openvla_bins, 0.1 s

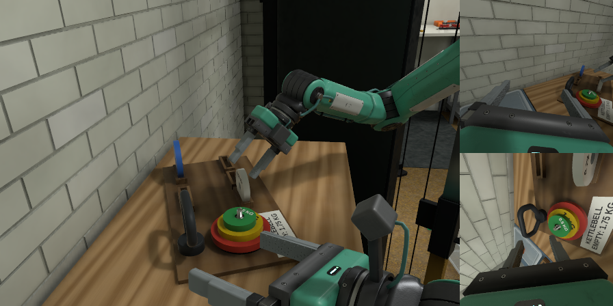R 32 26 823, -61 79 -1, 69 53 49, 55. L 10 115 409, -78 -13 62, 63 -15 76, 110. Base. Camera 558, -5 -91 -42

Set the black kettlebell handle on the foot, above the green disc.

119 130 125 133 135 119 127 128 128 128 128 128 128 255 128 128 128
